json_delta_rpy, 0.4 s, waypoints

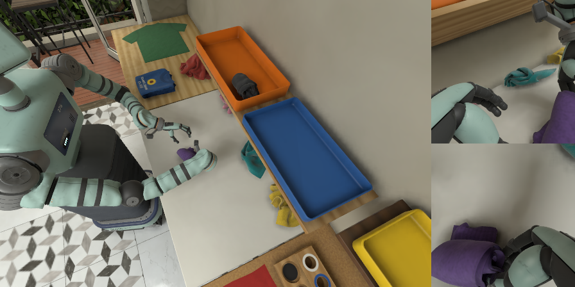R 524 -47 818, -74 27 -62, 67 19 -72, 8, tips 13 27 105, 18 48 105, 4 48 106. L 489 67 860, 42 -35 -84, -90 -25 -34, 54, tips 13 -6 104, 18 -73 105, 3 -73 105. Base. Camera 586 -464 1696, 6 50 -86, 100 -10 1

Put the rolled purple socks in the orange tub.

{"right": {"position": {"x": 3.0, "y": 1.1, "z": -0.6}, "rotation": {"roll": -2.2, "pitch": 7.5, "yaw": -0.1}, "grip": 0.08, "thumb": {"thumb_x": 0.4, "thumb_y": 2.6, "thumb_z": -0.7}, "index": {"index_x": -0.4, "index_y": -1.5, "index_z": -0.6}, "middle": {"middle_x": 0.0, "middle_y": 0.6, "middle_z": 0.0}}, "left": {"position": {"x": -1.8, "y": -2.5, "z": 1.4}, "rotation": {"roll": 2.1, "pitch": -7.5, "yaw": -0.1}, "grip": 0.70, "thumb": {"thumb_x": 0.1, "thumb_y": 0.4, "thumb_z": 0.0}, "index": {"index_x": 0.0, "index_y": -1.2, "index_z": 0.0}, "middle": {"middle_x": 0.0, "middle_y": -0.8, "middle_z": 0.0}}, "base": {"forward": 0.0, "left": -0.1, "turn_left": 0.0}}
